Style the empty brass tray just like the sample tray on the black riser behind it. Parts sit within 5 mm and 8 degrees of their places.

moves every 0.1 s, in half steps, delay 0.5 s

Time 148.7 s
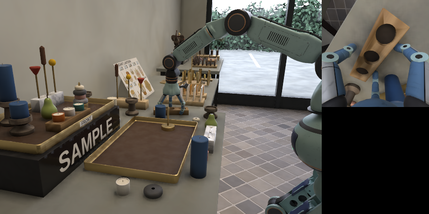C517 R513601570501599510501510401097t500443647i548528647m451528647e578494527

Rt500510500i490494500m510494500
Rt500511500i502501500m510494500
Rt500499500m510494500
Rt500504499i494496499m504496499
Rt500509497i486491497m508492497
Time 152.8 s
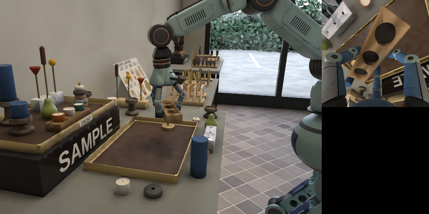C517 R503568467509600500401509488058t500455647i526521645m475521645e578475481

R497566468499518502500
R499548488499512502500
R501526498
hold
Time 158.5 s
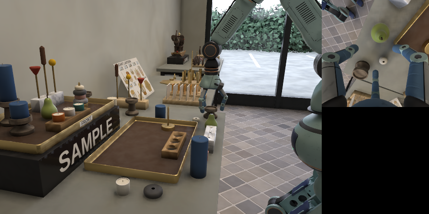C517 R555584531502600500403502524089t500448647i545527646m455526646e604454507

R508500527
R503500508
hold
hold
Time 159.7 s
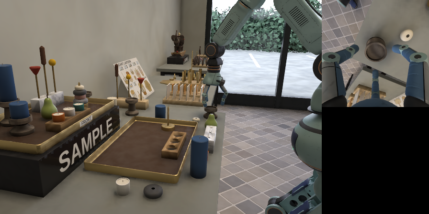C517 R562587558501600500403501523085t500450647i544526646m456525646e605459521

Rt500498501i502501501m498501501
Rt500497500
hold
Rt500505500i496497500m504498500
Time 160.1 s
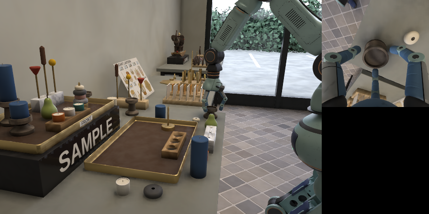C517 R562594558501600500403501523073t500455646i538522646m462522646e602462523

Rt500505500i496497500m505498500
Rt500505500i495497500m505497500
Rt500505500i495498500m505497500
Rt500505500i495498500m505497500
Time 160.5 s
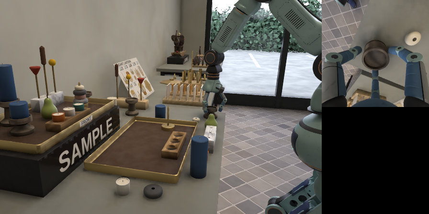C517 R562595558501600500403500523073t500455647i538522647m462522647e602463524

Rt500505500i499500500m501500500
Rt500505499i492495498m508495498
Rt500511497i484490495m516490495
Rt500516495i477486491m523486491
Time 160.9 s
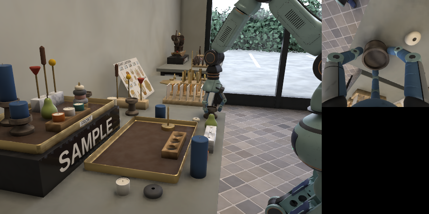C517 R562595558501600500403500523063t500460647i535520647m466520647e602463524

hold
Rt500516495i478488492
Ri479489492m522488492
hold
R500496500
R499476497
R495454491
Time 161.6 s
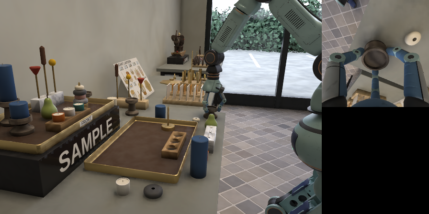C517 R562595558501600500403500523057t500463647i532518646m468518647e602463524

R479442469
R463440446
R447456428
R442476419
R438490413
R437496411
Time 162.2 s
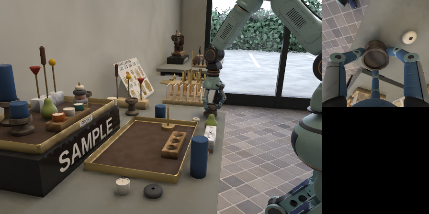C517 R562590558500600500403500523057t500463646i532518646m468518647e604460522

R439500412
R439500412498500499500
R438500413
R436500413
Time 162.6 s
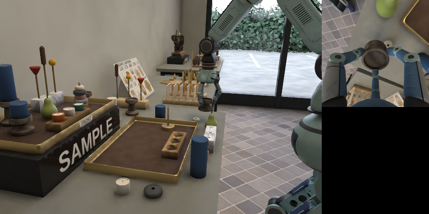C517 R552581543501600501403501523057t500463646i532518646m468518647e604456512

R437500411
R437500411
R440500414
R438500413
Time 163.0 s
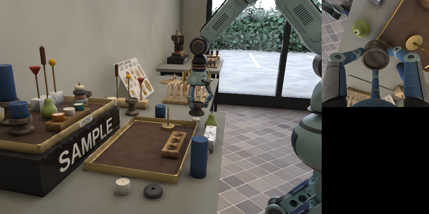C517 R538580524501600501403501523057t500463646i532518646m468518647e598458505

R437498411
R437498411
R440500414
R440500414
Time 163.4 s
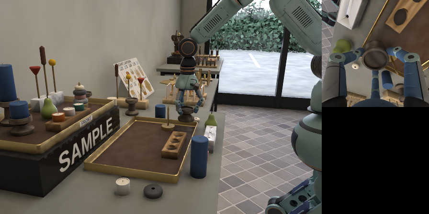C517 R524580505502600501403501523057t500463646i532518646m468518647e590462497

R438500413
R437500411500500500500
R439500412
R438502413i478490492
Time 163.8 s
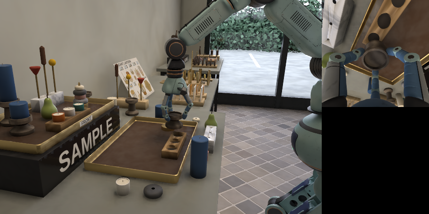C517 R511580486502600501403501523057t500463646i532518646m468518647e583469488

R441512417
R447522428
R463532451
R482534477
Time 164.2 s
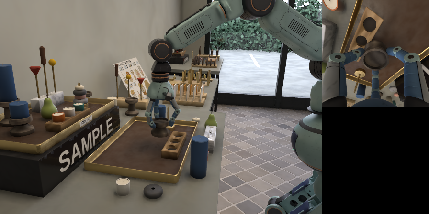C517 R498580467502600501403502523057t500463646i532518646m468518647e574481479

R494522493
R498506499
hold
hold
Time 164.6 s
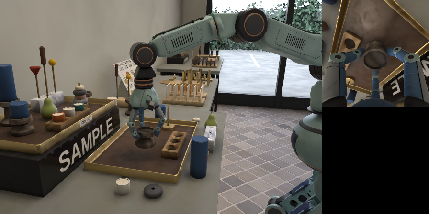C517 R485582449503600501403502523057t500464646i532519646m468518647e566501468

hold
hold
hold
R500514500
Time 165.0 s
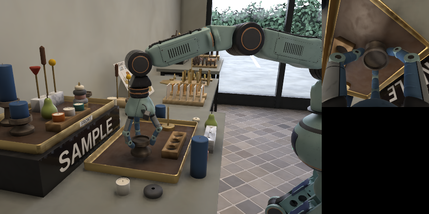C517 R483587446502600501403502523057t500464646i532519646m468518647e565508466

R500528500499500502500
R499530502
R499518502
R500510500
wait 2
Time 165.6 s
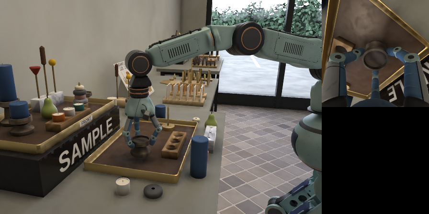C517 R483588446502600501403501523057t500464646i532519646m468518647e565508466

hold
Rt500508498i489494497m512494497
Rt500500501i499500500m501500500
Rt500498500i502501500m498501500
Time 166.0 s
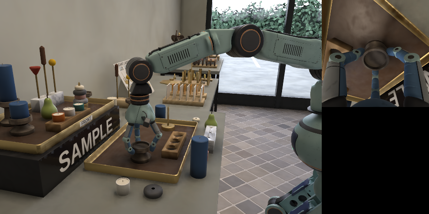C517 R483593446501600501403501523057t500464646i532519646m468518647e564510466

Rt500496500i503502500m497502500
Rt500494499i505503500m495503500
Rt500494500i505503500m495503500
Rt500497500i503502500m497502500
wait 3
R500480500
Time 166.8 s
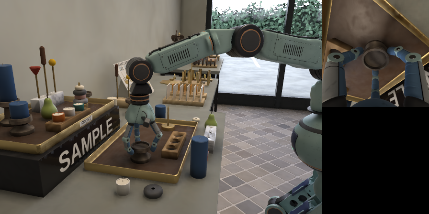C517 R483593446501600501403501523066t500459647i536521647m465521647e564510466

R504460500
R528452501
R556460503
R580478503
R591500503
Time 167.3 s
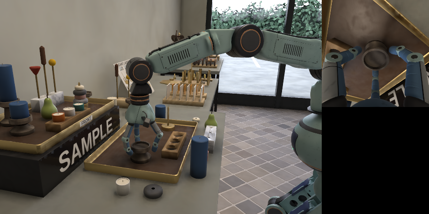C517 R483593446501600501403501523073t500456647i538522647m462522647e564510466

R596512501
R596516501501500498500
R597516504
R597516504
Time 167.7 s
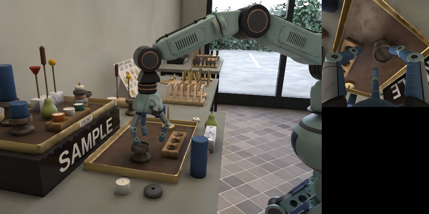C517 R491584446500600500403500523073t500456647i538522647m462522647e569495467

R592516504
R582514502
R565512501
R545508502
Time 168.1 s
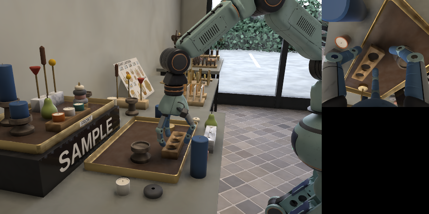C517 R511586447500600501403500523073t500456647i538522647m462522647e579476470

R523504502
hold
hold
hold
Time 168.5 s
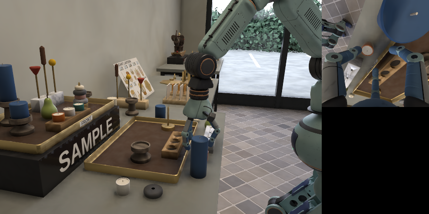C517 R530589447500600501403500523073t500456647i538522647m462522647e587466471

hold
R499522502t500512500i490494500m510494500
R500542504
R498544504499502502500t500502499i498498499m503498499
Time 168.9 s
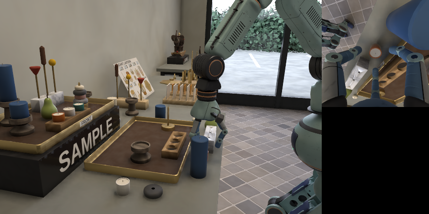C517 R535590448500600501403500523073t500456647i538522647m462522647e589464471

R499534502t500507498i490494497m510494497
R500518500t500503499i496498499m504498499
Rt500510498i489494497m511493497
Rt500513496i485491494m515491494
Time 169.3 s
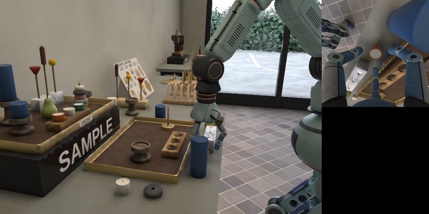C517 R535593448501600501403501523062t500462647i534520647m466520647e588465471

Rt500500501i499499500m501499500
Rt500494502i506504503m494503503
Rt500499501i500501502m500501502
Rt500506498i493496498m508496498
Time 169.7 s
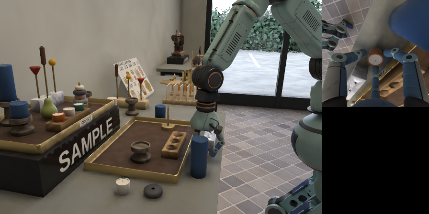C517 R535599448500600500403500524045t500469645i526515645m474515645e585469470

Rt500510497i487493495m513493495
Rt500502501i499499501m499500501
Rt500500501i500500501m501499500
Rt500504499i494497498m506496498
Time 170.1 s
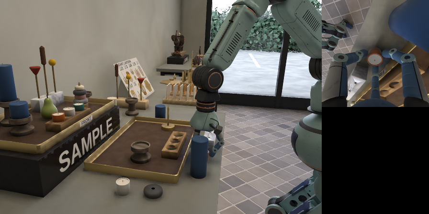C517 R535599448500600500403500524041t500470646i524514645m476513646e585469470

Rt500508497i489493495m512493495
hold
Rt500509497i489493496m512493495
hold
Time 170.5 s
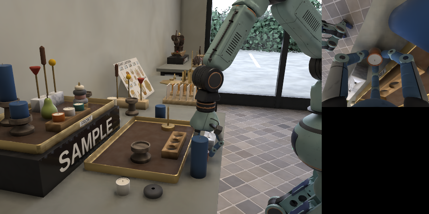C517 R535599448500600500403500524034t500474646i521512645m479512646e585469470

hold
R500498500i489494495
R500480500
R495460502
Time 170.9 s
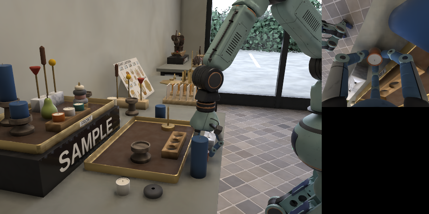C517 R535599448500600500403500524032t500474646i520511645m480511645e585469470

R476442505
R454436510500498500500
R430446515
R417464520
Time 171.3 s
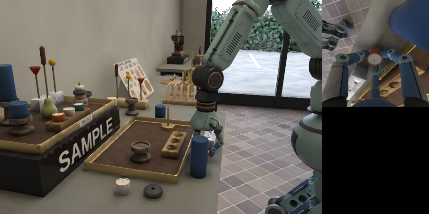C517 R535599448500600500403500524032t500474646i520511646m480511645e585469470

R412484520499500497500
R419500519
R445516511
R473526506
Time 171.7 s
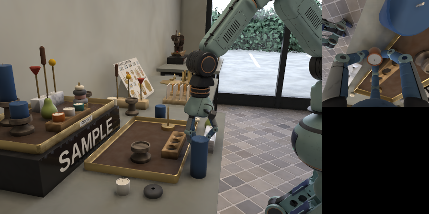C517 R528586450500600500403500523032t500474646i520511645m480511645e588465472

R493520501
hold
R500500500
hold
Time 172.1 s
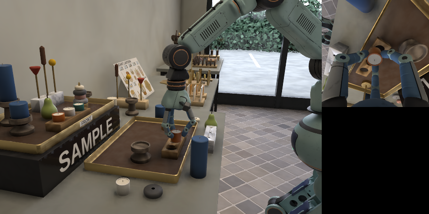C517 R510584454502600500403502523032t500474646i520511645m480511645e581473473

hold
hold
hold
R498508499499500502500
R499516497
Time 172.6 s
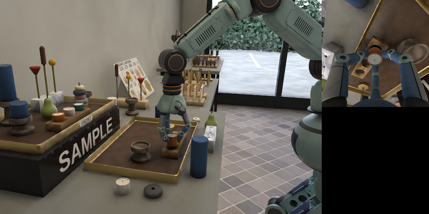C517 R508587454501600500403501523032t500474646i520511645m480511645e578477473

R499518497
R500516500
R500518500
R500520500
R500514500
hold
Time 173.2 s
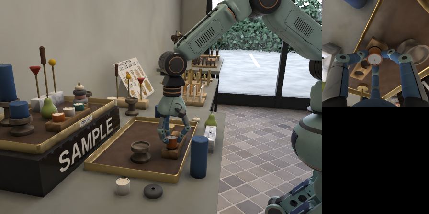C517 R508589454500600500403500523032t500474646i520511645m480511645e577477473

hold
Rt500507498i492495497m508495497
Rt500502499i497498499m503498499
Rt500499500i501501500m499501500
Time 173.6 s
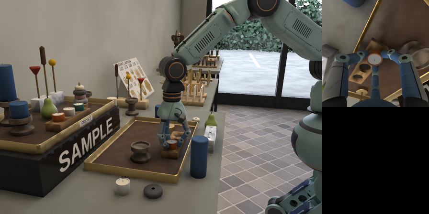C517 R508593454500600500403500523031t500474646i520511645m480511645e576479473

Rt500497500i503502500m497502500
Rt500497500
hold
Rt500500501i503502500m497502500
Rt500500501i503502501m497502501
Rm497502501
Rt500499500i502501501
hold
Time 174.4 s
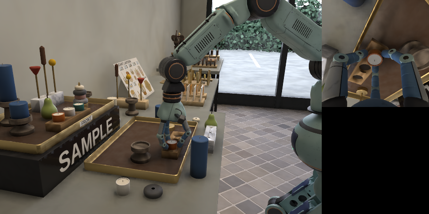C517 R508593454500600500403500523038t500471646i523513646m478513646e576480473

R500496500t500494500i505503500m495503500
R500478500t500489500i510506500m490506500
R503458503
R519448526500498500500
R537450549500494500500
R551464568500492500500
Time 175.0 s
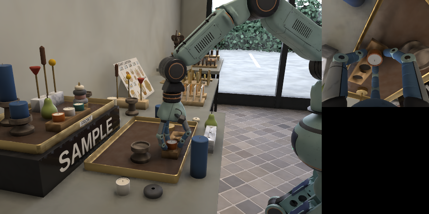C517 R508593454500600500403500523044t500469647i526515647m474515647e576480473

R557482578500492500500
R559490583502490501500
R562492582503490499500
R562494582501490498500
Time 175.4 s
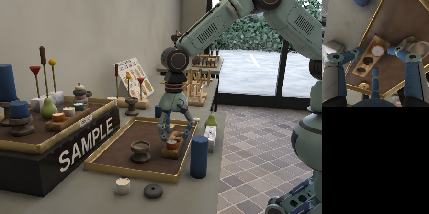C517 R511585457500600500402500522066t500459647i535520647m465520647e579474474

R562494582501488498500
R561494584501488498500
R561494584503490499500
R560494581503490499500
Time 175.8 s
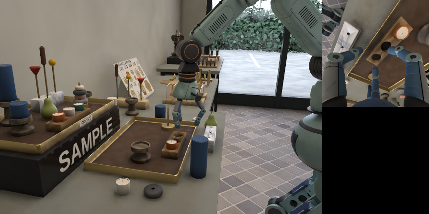C517 R523580474499600500401499515067t500459647i536521647m464521647e588463483

R560494581501490498500
R559494579501490498500
R555494573503492499500
R543494556
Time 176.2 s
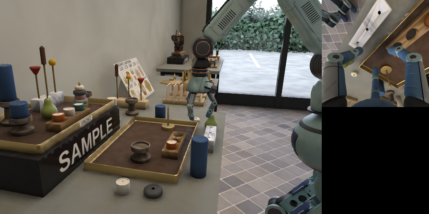C517 R536579492500600500400500506067t500459647i536521647m464521647e597456491

R530496540500498500500
R513500521500498500500
R503500508
R500500500
